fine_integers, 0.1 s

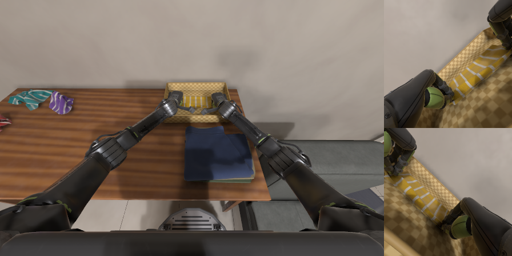R 709 -129 793, 44 -1 -90, 89 15 44, 0, tips 14 37 125, 20 49 125, 5 49 125, -12 46 121, -28 49 109. L 719 70 796, 45 -1 -89, -88 16 -45, 0, tips 14 -42 124, 22 -48 125, 4 -51 126, -13 -47 121, -27 -49 109. Base. Head 0 52. Camera 99 0 1353, 61 0 -79, 0 -100 0
70874,-12856,79283,17969,20923,4149,0,1418,3699,12469,2041,4880,12504,453,4851,12487,-1205,4643,12119,-2796,4858,10875,71935,7037,79631,-17904,20984,-4374,0,1418,-4185,12408,2189,-4781,12488,372,-5144,12646,-1287,-4696,12116,-2707,-4854,10923,0,0,0,0,9060

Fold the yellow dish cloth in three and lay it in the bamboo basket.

70786,-12888,79239,17971,20922,4152,0,1676,5701,11705,1967,3881,12078,477,4533,12332,-1205,4638,12120,-2781,4847,10869,71944,7038,79628,-17906,20981,-4369,0,1712,-5947,11714,1988,-3778,12110,469,-4408,12289,-1282,-4725,12154,-2745,-4931,10921,2,-2,1,19,9049
